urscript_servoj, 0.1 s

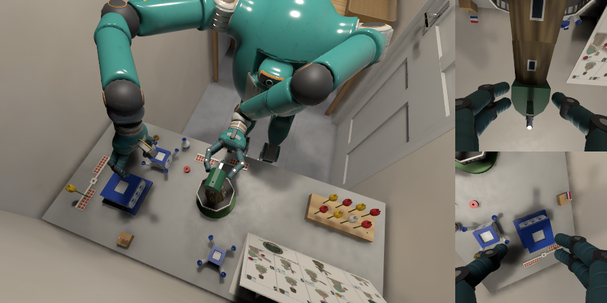R joints 99 64 -74 83 87 -91 56, 578 -289 260, 21 -15 -97, 94 -25 24, 61, tips 0 -40 146, 12 39 147, -12 39 147. L joints 119 2 -124 105 27 -105 62, 497 -66 202, 100 -1 0, 1 100 -3, 54, tips 0 36 145, 12 -36 147, -12 -34 147. Torso joints 478. Base. Camera 737 25 832, -44 -13 -89, -34 94 3
servoj([1.7211, 1.1100, -1.2971, 1.4432, 1.5121, -1.5841, 0.9719]) # right
rq_move(131) # right
set_thumb([0.000, -0.040, 0.146]) # right
set_index([0.012, 0.039, 0.147]) # right
set_middle([-0.012, 0.039, 0.147]) # right
servoj([2.0852, 0.0380, -2.1673, 1.8325, 0.4775, -1.8362, 1.0866]) # left
rq_move(145) # left
set_thumb([0.000, 0.036, 0.145]) # left
set_index([0.012, -0.036, 0.147]) # left
set_middle([-0.012, -0.034, 0.147]) # left
set_torso([0.478])
set_base([0.000, 0.000, 0.0000])

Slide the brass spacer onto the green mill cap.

servoj([1.7177, 1.1078, -1.2986, 1.4405, 1.5118, -1.5821, 0.9706]) # right
rq_move(130) # right
servoj([2.0882, 0.0123, -2.1457, 1.8864, 0.5082, -1.9075, 1.1097]) # left
rq_move(125) # left
set_thumb([0.000, 0.041, 0.145]) # left
set_index([0.012, -0.040, 0.147]) # left
set_middle([-0.012, -0.040, 0.147]) # left
set_base([0.000, 0.000, 0.0002])
